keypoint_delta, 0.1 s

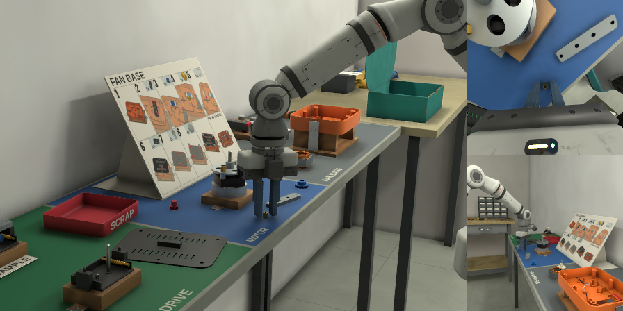R 76 480 1361, 0 100 0, 94 0 33, 20. Camera 498, 1 26 97, 100 -2 0

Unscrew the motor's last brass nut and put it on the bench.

R498472501499500504501500497
